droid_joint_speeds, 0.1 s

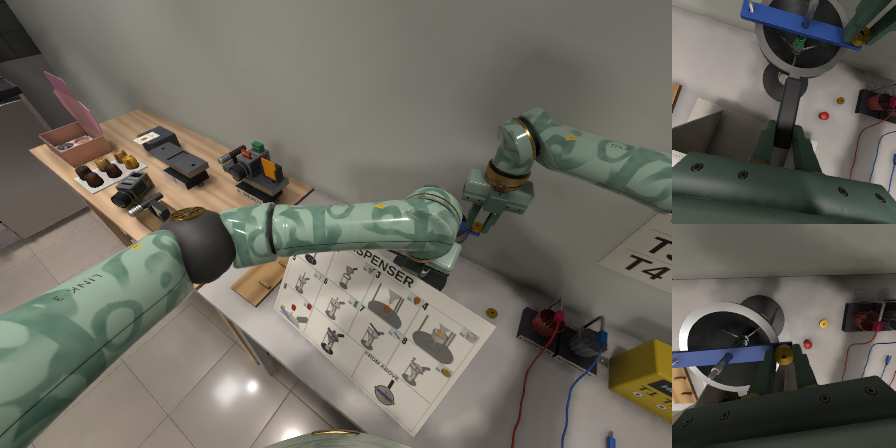R joints 81 48 -88 83 -128 101 28, 508 -314 1100, 0 -1 -100, -40 -92 1, 23. L joints 70 -8 -86 83 77 -96 88, 416 -166 1092, 35 -23 -91, -53 -85 1, 24. Torso joints 501. Base. Head 0 47. Camera 104 -1 1539, 68 0 -73, -1 -100 0

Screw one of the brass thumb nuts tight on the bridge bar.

[-0.03, 0.03, 0.05, -0.01, 0.06, -0.03, 0.01, 0.84, 0.00, 0.00, 0.00, 0.00, 0.00, 0.00, 0.00, 0.83, 0.000, 0.000, 0.000, 0.00, 0.00, 0.00]
